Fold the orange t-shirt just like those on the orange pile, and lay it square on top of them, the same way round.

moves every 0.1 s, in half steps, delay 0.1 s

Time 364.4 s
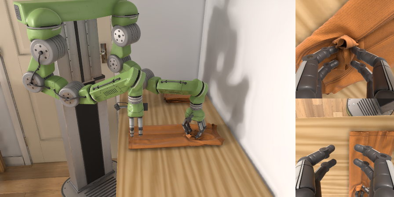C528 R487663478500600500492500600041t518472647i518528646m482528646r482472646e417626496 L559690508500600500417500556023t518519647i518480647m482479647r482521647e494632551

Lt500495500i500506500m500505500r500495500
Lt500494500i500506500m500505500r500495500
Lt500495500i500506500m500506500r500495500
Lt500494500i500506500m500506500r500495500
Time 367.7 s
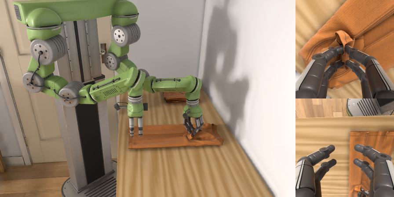C528 R487663478500600500492500600041t518472647i518528646m482528646r482472646e417626496 L559686509512599491421514560000t519504648i518492648m482492648r482508648e487635556

L496492507486508482500
L496496509486510482500
L497496512485510484500
L497498514485512484500
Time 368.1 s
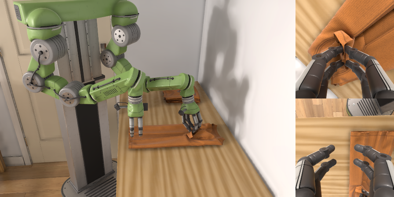C528 R487663478500600500492500600041t518472647i518528646m482528646r482472646e417626496 L559684511523595479429531563000t519504648i518492648m482492648r482508648e477638562

L497498514485512484500i500543468
Re500498500 L497500514485512484500e463520518
L498498500500500500500e502502499
L499498496e516494494
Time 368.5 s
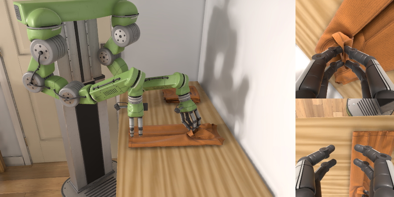C528 R487663478500600500492500600041t518472647i518528646m482528646r482472646e417626496 L559684513530590468437544564000t519504647i518492648m482492648r482508648e471641565

Le509492496
hold
hold
hold
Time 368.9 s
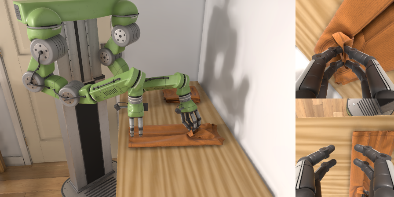C528 R487663478500600500492500600041t518472647i518528646m482528646r482472646e417626496 L559684512528592472435540564000t519504647i518492648m482492648r482508648e473640564

hold
hold
hold
hold
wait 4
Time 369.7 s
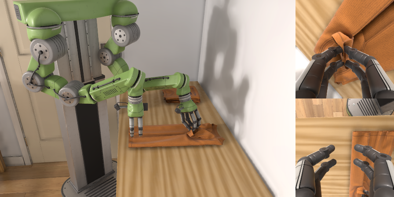C528 R487663478500600500492500600041t518472647i518528646m482528646r482472646e417626496 L559684513529592472435540564000t519504647i518492648m482492648r482508648e473640564

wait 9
L498498501498508500500
L497500503499516498500
L499500504499520498500
L499500504499522498500
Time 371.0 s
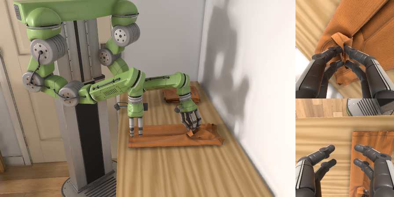C528 R487663478500600500492500600041t518472647i518528646m482528646r482472646e417626496 L559684513527591468441541569000t519504647i518492648m482492648r482508648e473640564

L499500506497524497500
L499500506497526497500
L499500506497528497500
L499500506497528497500
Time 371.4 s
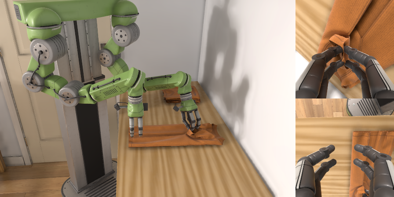C528 R487663478500600500492500600041t518472647i518528646m482528646r482472646e417626496 L559684514522590461456544578000t519503647i518492648m482492648r482508647e474641564

L497500505496528499500
L499500506494528499500
L499500506492528498500
L498502508490528498500
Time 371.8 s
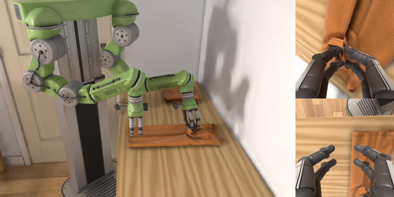C528 R487663478500600500492500600041t518472647i518528646m482528646r482472646e417626496 L559685514515588455471547583000t519503647i518492648m482492648r482508647e476641564

L498502508488528497500
L497502505490526500500
L497502505490526500500
L499502506490524498500
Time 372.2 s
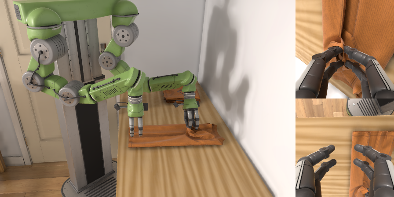C528 R487663478500600500492500600041t518472647i518528646m482528646r482472646e417626496 L558685515506584446488554583000t519503647i518492648m482492648r482508647e479641563

L499502506490524498500
L497500505492522498500
L497502505492520500500r500459470
L497502503494518501500
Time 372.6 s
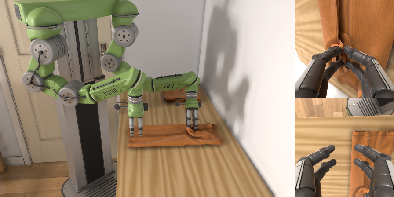C528 R487663478500600500492500600041t518472647i518528646m482528646r482472646e417626496 L558686516498580440503560580000t519503647i518492648m482492648r482508647e483641563

hold
hold
L498498501
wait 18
Lt499473482i500540471m500539471r500462473
L498496500499502498500t500490492i500522486m500521486r500480487
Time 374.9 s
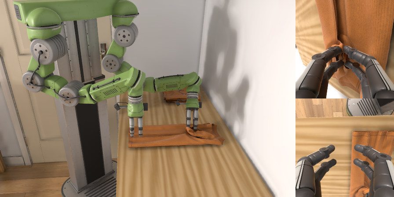C528 R487663478500600500492500600041t518472647i518528646m482528646r482472646e417626496 L558686517494579439508561579000t519503647i518492648m482492648r482508647e485641563

L498494501t500512498i500495496m500495496r500506497
L497494505t500522500i500483498m500483498r500518499
L499492506502500500500t500523501i500480499m500481499r500520500
L498490508504500501500t500515501i500484501m500484501
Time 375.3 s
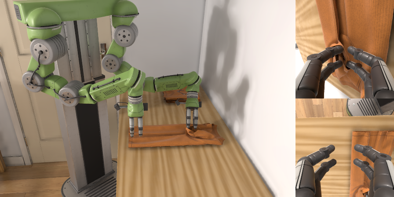C528 R487663478500600500492500600041t518472647i518528646m482528646r482472646e417626496 L558685517494579439509562578018t519518646i518485645m482484645r482516645e485641563

L498486508506500499500t500504500i500494501m500494501r500506501
L498482508509500498500
L498474508513498499500r500499501
L500466508517494498500t500499500
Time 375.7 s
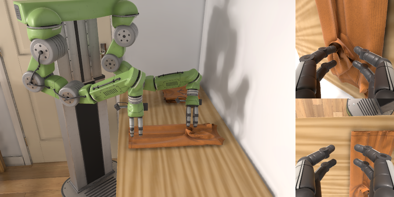C528 R487663478500600500492500600041t518472647i518528646m482528646r482472646e417626496 L558682519495583444508556582037t519526646i518474647m482474647r482527647e485639563

L502460507519492498500r500499500
L501460504521492499500
L504460501525492498500
L505464497527492498500
